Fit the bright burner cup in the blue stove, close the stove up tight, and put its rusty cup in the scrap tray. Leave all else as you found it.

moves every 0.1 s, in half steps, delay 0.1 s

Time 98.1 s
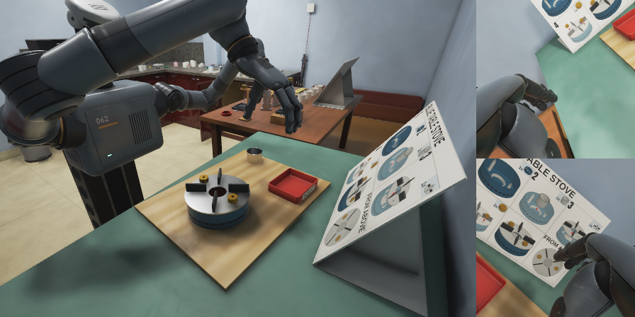C528 R517542376500600501583501444096t517487622i529606624m506607625r482607621e422518347 L534563492501600500418501557096t517513622i529394623m506393625r482393621e461575546

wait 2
Lr501511501
Lr504542495
Lr505563468
Lr504554450
Lr501527455
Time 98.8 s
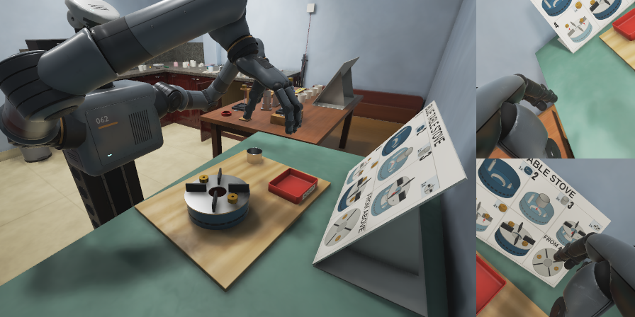C528 R517542376500600501583501444096t517487622i529606624m506607625r482607621e422518347 L534563492501600500418501557096t517513622i529394623m506393625r486434615e461575546

hold
Lr500501493
Lr500499495
R500498500 L500498500
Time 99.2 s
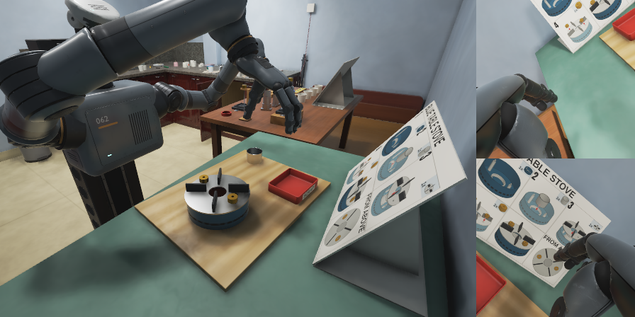C528 R517542376500600501583501444096t517487622i529606624m506607625r482607621e422518347 L534563492501600500418501557096t517513622i529394623m506393625r487461570e461575546

R500492500e500492500 L500492500e500492500
R500482500e500482500 L500482500e500482500
R498474501e499474498 L498474501e500474500
R498468501e499468498 L498468501e500468500
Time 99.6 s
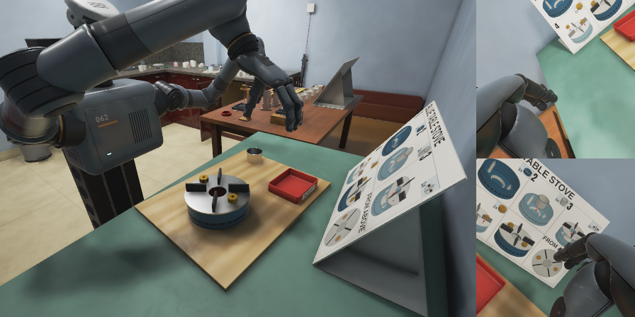C528 R517540376500600501583501444096t517487622i529606624m506607625r482607621e422515347 L534560492501600500418501557096t517513622i529394623m506393625r487460567e461572546

R499460498e500460500 L499460498e500460500
R499454498e501456502 L499454498e502454499
R500446500e499454504 L500446500e504452501
R500452500e501456504 L500452500e504456499
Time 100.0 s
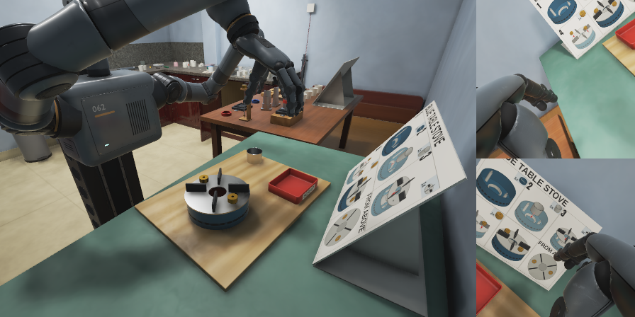C528 R517531376500600501583501444096t517487622i529606624m506607625r482607621e422506347 L534551491501600500418501557096t517513622i529394623m506393625r487460567e461562546

R500456500e500458500 L500456500e502458499
R500460500e499460498 L500460500e498458501
R500458500e500458500 L500458500e498458501
R498458501e500458500 L498458501e500458500
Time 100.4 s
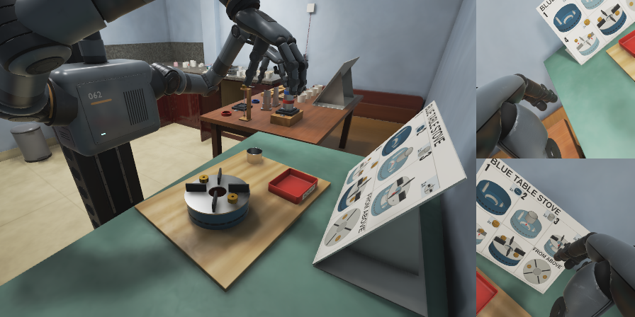C528 R517522376500600501583501444096t517487622i529606623m506607625r482607621e422499347 L534542492501600500418501557096t517513622i529394623m506393625r487460567e462555546

R498458501e500458500 L498458501e500460500
R500458500e500458500 L500458500e500458500
R500460500e500458500 L500460500e500460500
R500460500e500460500 L500460500e500460500
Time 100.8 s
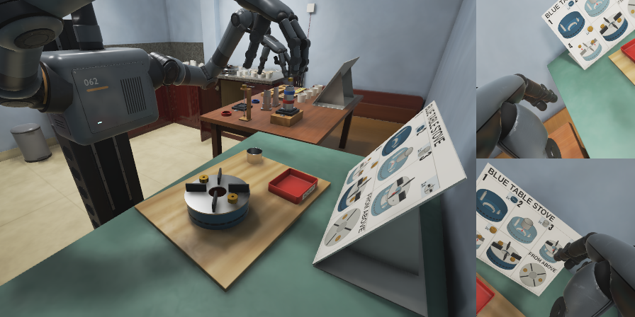C528 R517513376500600501583501444096t517487622i529606623m506607625r482607621e422490347 L534533492501600500418501557096t517513622i529394623m506393625r487460567e461547546

R500460500e500460500 L500460500e500460500
R500458500e500460500 L500458500e500458500
R500458500e500458500 L499458498e500458500
R499460498e499460498 L499460498e500460500
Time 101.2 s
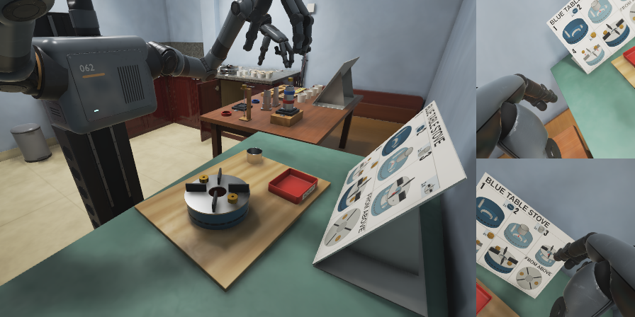C528 R517503376500600501583501444096t517487622i529606623m506607625r482607621e422479348 L534523492501600500418501557096t517513622i529394623m506393625r487460567e462535546

R497458499e499458498 L500458500e500458500
R498456501e500456500 L500454500e500456500
R500458500e500456500 L498456501e500458500
R500458500e500458500 L498458501e500460500
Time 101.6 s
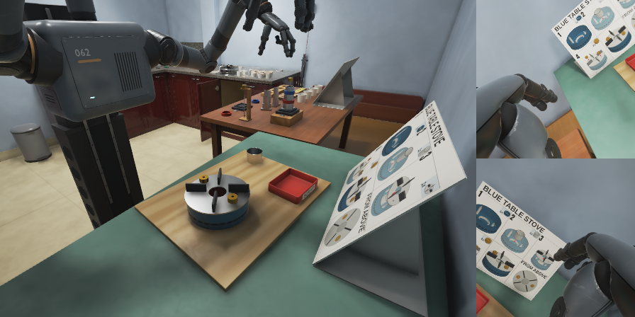C528 R517495376500600501583501444096t517487622i529606624m506607625r482607621e422472347 L534515491501600500418501557096t517513622i529394623m506393625r487460567e462529546

R500456500e500458500 L500458500e500458500
R500456500e500458500 L500458500e500456500
R500460500e500458500 L500460500e498458501
R500458500e500458500 L500458500e500458500
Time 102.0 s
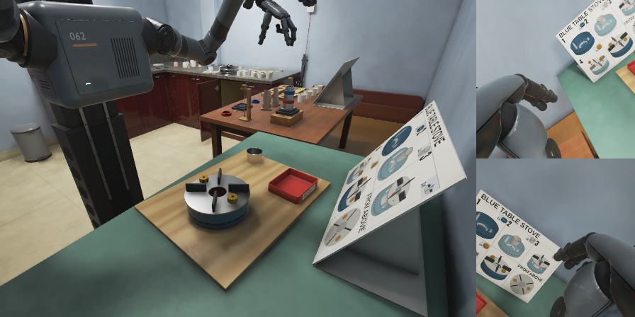C528 R517485376500600501583501444096t517487622i529606624m506607625r482607621e422461347 L534505492501600500418501557096t517513622i529394623m506393625r487460567e461517546

R498458501e500458500 L500458500e500458500
R498458501e499460498 L500458500e500458500
R499458498e500458500 L497458499e500458500
R500458500e500458500 L497458499e500458500
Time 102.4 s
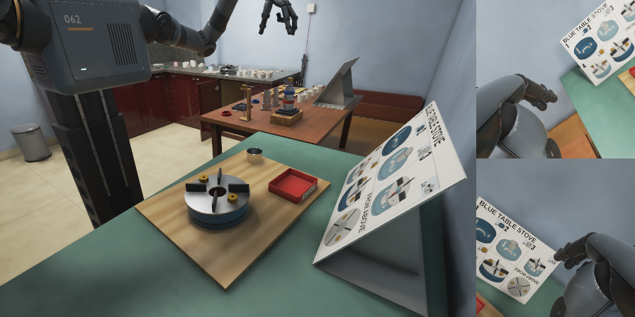C528 R517476376500600501583501444096t517487622i529606623m506607625r482607621e422452347 L534496492501600500418501557096t517513622i529394623m506393625r487460567e461508546

R500460500e500458500 L500460500e500460500
R500466500e499462498 L500466500e498462501
R500472500e499466496 L500472500e494468500
R499482498e501476496 L500480500e498478501
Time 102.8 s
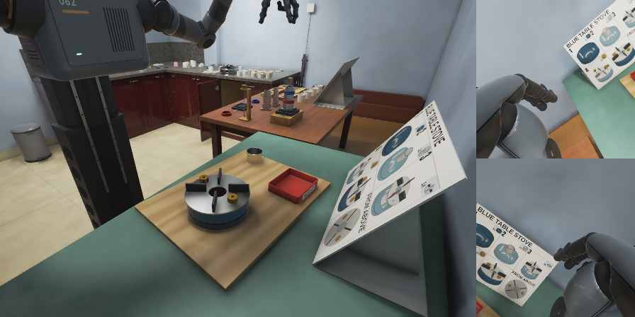C528 R517469376500600501583501444096t517487622i529606623m506607625r482607621e422445347 L534489492501600500418501557096t517513622i529394623m506393625r487460567e461502546

R499490498 Le498488501
hold
L500498500
hold
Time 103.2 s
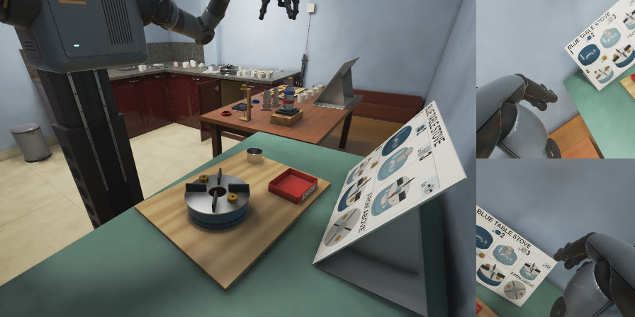C528 R517467376500600501583501444096t517487622i529606623m506607625r482607621e422442347 L534487492501600500418501557096t517513622i529394623m506393625r487460567e460499546

hold
hold
L495504491500504500500t500495502i499505501m500506500
L489512483500512500500t500489502i499511501m500511500
L483526470500520500500t500489502i499511501m500512500
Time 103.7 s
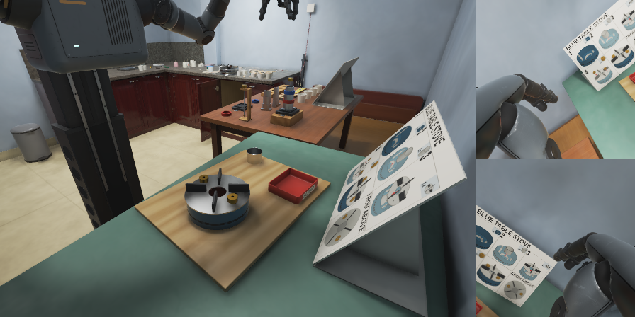C528 R517466376500600501583501444096t517487622i529606623m506607625r482607621e422442347 L533488490501600500420501560093t517509623i528400625m506398625r487460567e460500546

L476536458500530500500t500490500i499512500m500512500
L469546443500538500500t500490500i499512500m500512500
L464554434500544500500t500490500i499512500m500512500
L463558433498546501500t500488500i499512500m500512500
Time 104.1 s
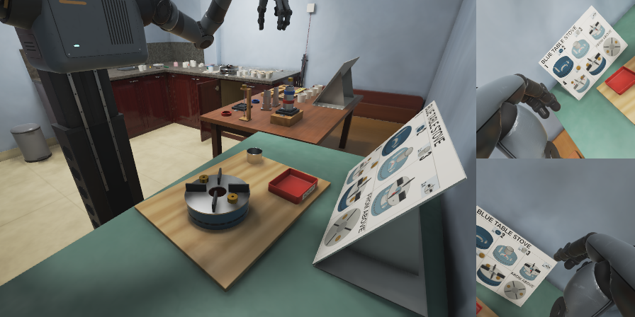C528 R517466376500600501583501444096t517487622i529606624m506607625r482607621e422442347 L527497479501600500438500579065t517495624i527415625m506413625r487460567e459505544

L463558433498546501500t500489500i499512500m500512500
L462558431498546501500t500490500i499510500m500512500
L460558431498546501500t500491500i500505500m500505500
L461558433500546500500t500501500i500501500m500501500
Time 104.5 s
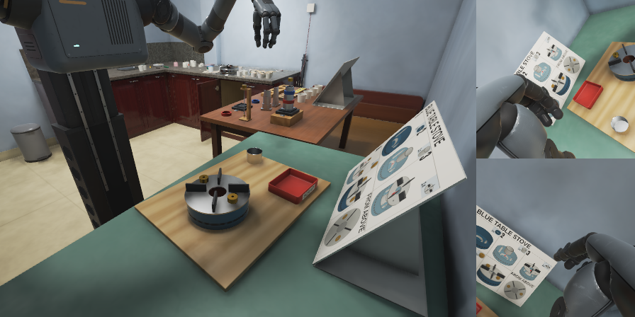C528 R517466376500600501583501444096t517487622i529606624m506607625r482607621e422442347 L520509466500600500465500594041t517484624i526426625m506426625r487460567e459508543

L463558433500546500500t500490498i499508498m500506498r500500498
L462558431498546501500t500499500i500502500m500502500r500500499
L462558431498544501500t500498500m500501500e527496486
L463558433498544501500t501486497i500505499m500506498r500500499
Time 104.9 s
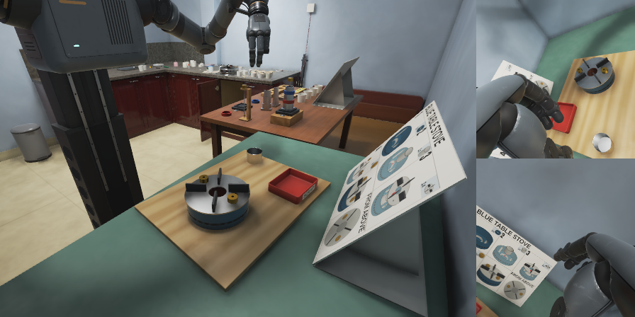C528 R517466376500600501583501444096t517487622i529606624m506607625r482607621e422442347 L510523449500600500502500600033t517480624i526430624m506429624r487460566e465508540

L463558433500546500500t500498500i500498500m500499500r500500501
L462558431499546498500i500498500
L462556431497546499500
L463556433498546501500
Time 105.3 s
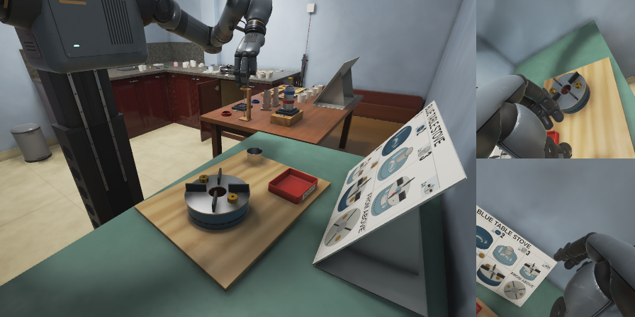C528 R517466376500600501583501444096t517487622i529606623m506607625r482607621e422442347 L502536435500600500536500593031t517476623i526429624m506429624r487460567e474509533

L463558433500546500500
L462558431500546500500t500501500
L462558431498544501500
L462558431498546501500
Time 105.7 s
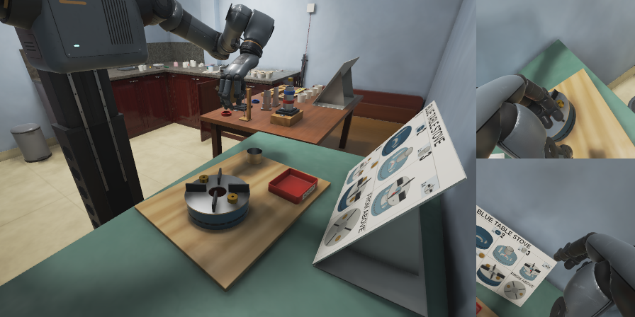C528 R517466376500600501583501444096t517487622i529606624m506607625r482607621e422442347 L494549420500600500565500576032t517478623i526429624m506428624r487460567e483515518

L462556431497546499500
L463554433499542498500
L462552435500536500500
L462546437500530500500
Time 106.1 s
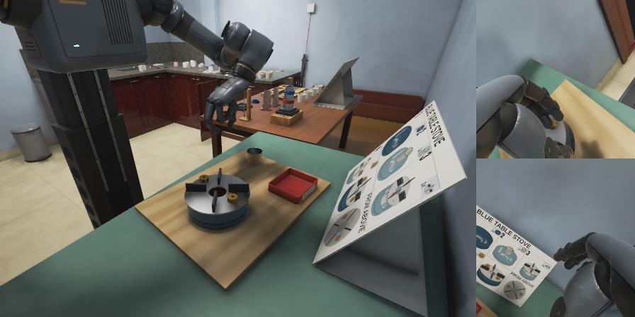C528 R517466376500600501583501444096t517487622i529606624m506607625r482607621e422442347 L487561406499600500586500552033t517478623i526429624m506428624r487460567e488522500

L466538440499520498500
L469532443497510499500
L470526447
L473522454
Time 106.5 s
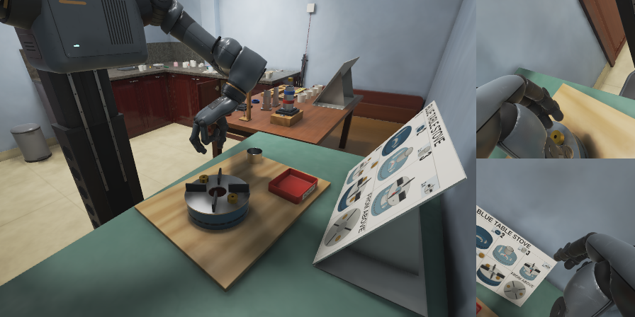C528 R517466375500600501583501444096t517487622i529606624m506607625r482607621e422442347 L481567394500600500590500543033t517478623i526429624m506428624r487460567e488525489

L478518461500500500500
L484512472
L489508483
L495504491
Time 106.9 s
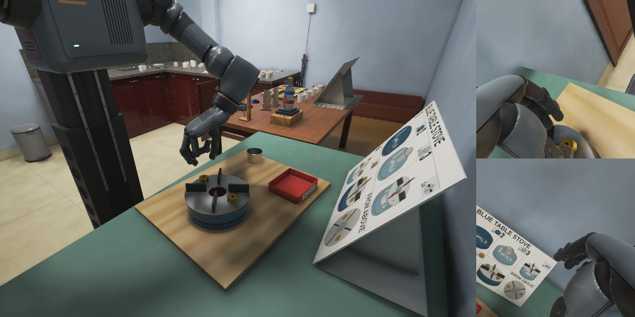C528 R517466375500600501583501444096t517487622i529606624m506607625r482607621e422442347 L476571387499600501590500543033t517478623i526429624m506428624r487460567e487527481

L499500498
hold
hold
L499506498
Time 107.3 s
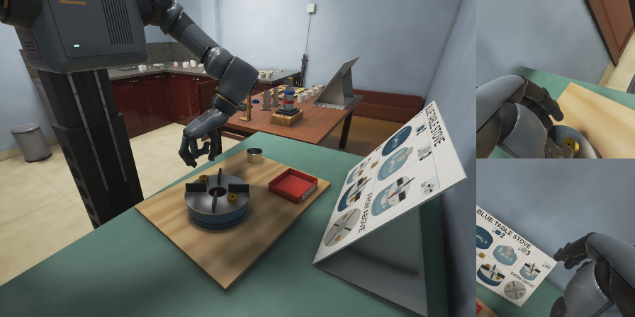C528 R517466376500600501583501444096t517487622i529606624m506607625r482607621e422442347 L476571386500600500590500543033t517478623i526429624m506428624r487460567e487527480

L500514494
L501524491
L500530489
L500532489
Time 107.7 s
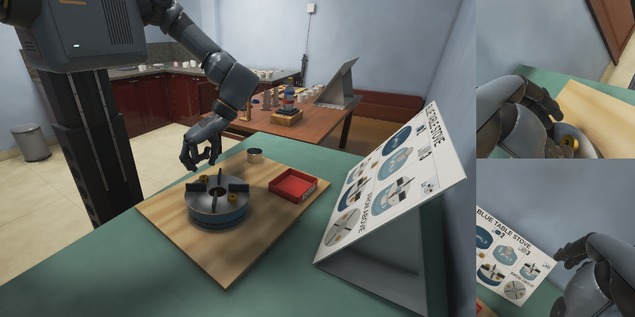C528 R517466376500600501583501444096t517487622i529606623m506607625r482607621e422442347 L476576385499600500590500543033t517478623i526429624m506428624r487460567e486528479

L501530491
L501528496499500498500
L497524499
L498518501
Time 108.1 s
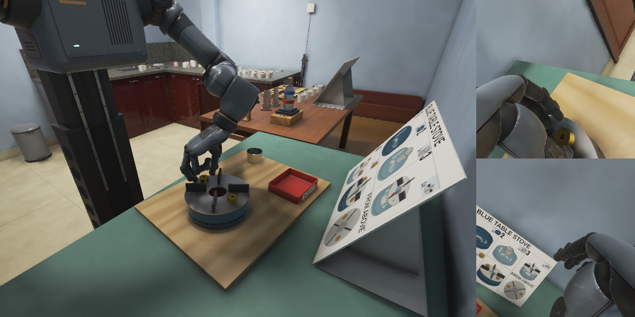C528 R517466376500600501583501444096t517487622i529606623m506607625r482607621e422442347 L476582383500600500590500543033t517478623i526429624m506428624r487460567e485530477

L500512500
hold
hold
Lt500498500i500502500m500502500
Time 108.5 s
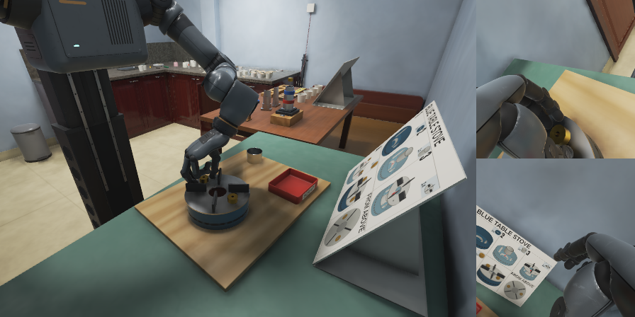C528 R517466376500600501583501444096t517487622i529606624m506607625r482607621e422442347 L476584383500600500590500543032t517478623i526429624m506428624r487460567e484530477

Lt500495500i500504500m500504500
hold
Lt500496500i500504500m500504500
Lt500496500i500504500m500504500
Lt500499500i500504500m500504500
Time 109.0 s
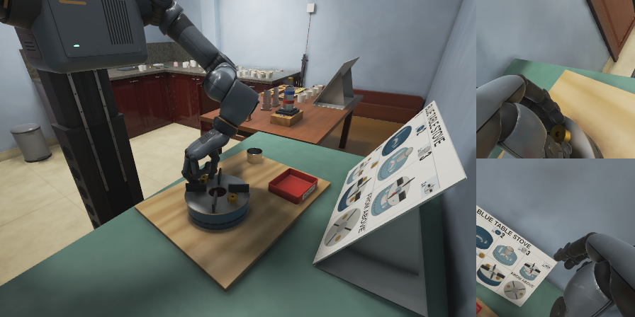C528 R517466376500600501583501444096t517487622i529606624m506607625r482607621e422442347 L476584383500600500590500543023t517473624i525434624m506433624r487460567e484530477

Lt500502500i500504500m500504500
Lt500502500i500504500m500504500
Li500499500m500504500
Li500499500m500504500
Lm500504500
Lm500502500
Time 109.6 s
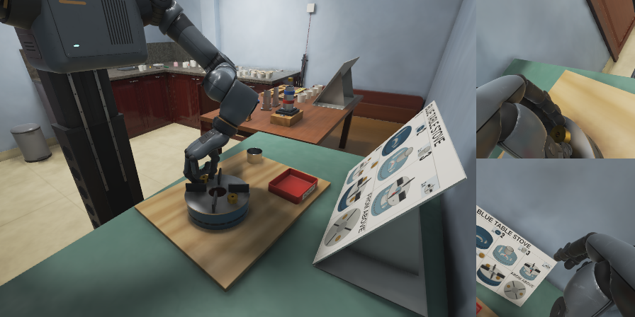C528 R517466376500600501583501444096t517487622i529606623m506607625r482607621e422442347 L476584383500600500590500543020t517475624i525436625m506439624r487460567e484530477

Lt501492498i500504499m500502498r500500499
Lt501486497i500506498m500504497r500500497
Lt501487497
Lt501488497i500506498m500506498r500500497
Lt501486496i499507498r500500497
Lt502484495i499508498m500508497r500500497
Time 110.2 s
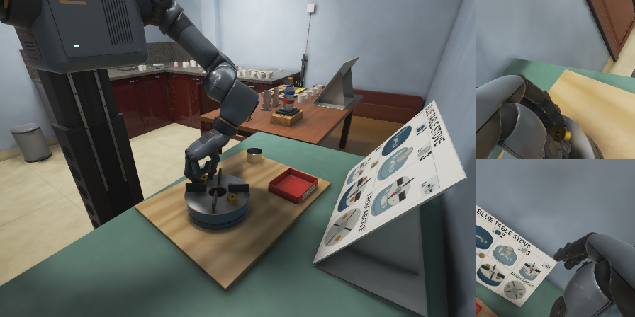C528 R517466376500600501583501444096t517487622i529606623m506607625r482607621e422442347 L476584383500600500590500543016t517471623i525437624m506440624r487460563e484530477

Lr500500497
L498500501500498500500t502480494i499510497m500510496r500500497
L499500503500486500500t503477492i499512496m500511495
L499500504500472500500r500499497
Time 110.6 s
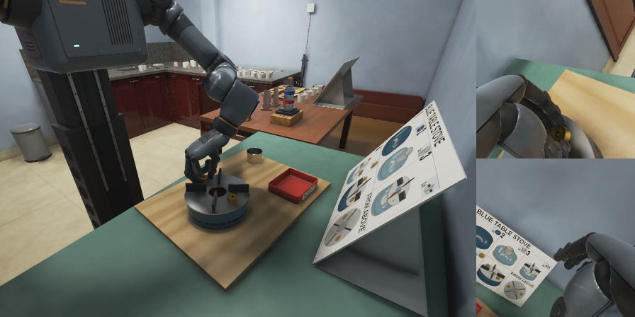C528 R517466376500600501583501444096t517487622i529606624m506607625r482607621e422442347 L476584383500600500590500543015t517471623i525437624m506441624r487459560e484530477

L499500504500456500500t503476492i499512496m500511495
L499500504500444500500t504473490i499514495m500513494
L499500504500436500500t505470488i499516494m500515493r500499499
L497500503500434500500t506467486i499518494m500517492
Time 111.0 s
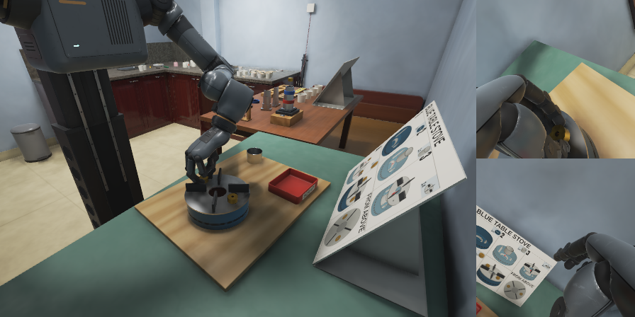C528 R517466375500600501583501444096t517487622i529606623m506607625r482607621e422442347 L476584383500600500573500568014t516470623i525438624m506441624r487459557e481533485

L497500503500434500500m500516492r500499499
L497500503502436499500e448534532
L498500501502446499500i499518493
L498502501502460499500
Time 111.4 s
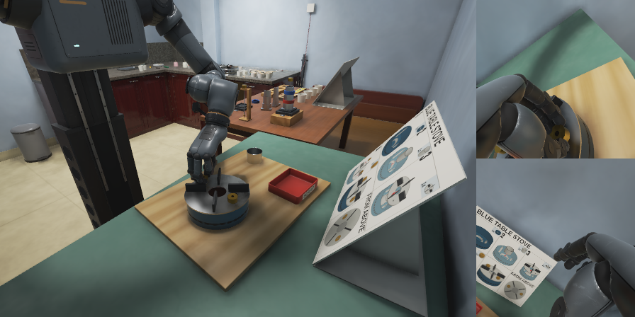C528 R517466376500600501583501444096t517487622i529606623m506607625r482607621e422442347 L476583384500600499534501594014t516469623i525437625m506440625r486457556e472539493

L498500501502478499500
Lm500518490
hold
hold
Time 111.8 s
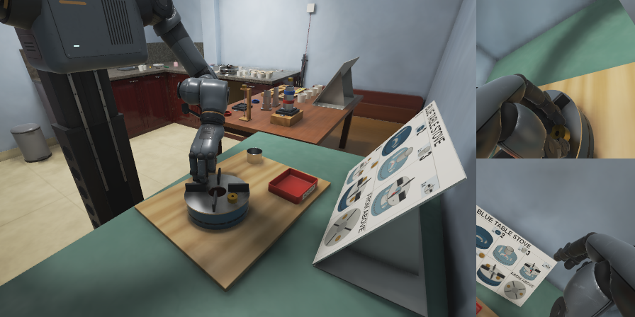C528 R517466376500600501583501444096t517487622i529606623m506607625r482607621e422442347 L476584384500600499517501599014t516469623i525437625m506440625r486457556e467542495

L496498501502476499500t505470488i499517493m500515492
L494498500502448499500t505474490i499515494m500513493
L493498498502418499500t504476491i499514495m500512494
L493496498502396499500t504478493i499513496m500511495
